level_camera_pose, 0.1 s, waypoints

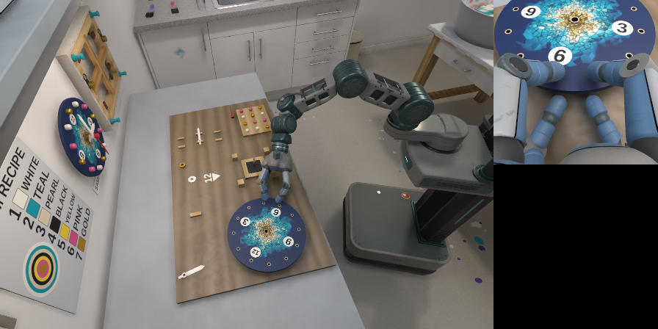R 41 795 497, -19 53 -83, -60 60 52, 42, tips 0 -30 157, 31 0 157, 0 30 157, -30 0 157. Base. Camera 839, -5 77 63, 100 6 0
R510699374481553417440560552042t500500500i500500500m500500500r500500500 B500500500

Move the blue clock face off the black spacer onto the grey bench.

R509699369481553417440560553042m500500501r500500501
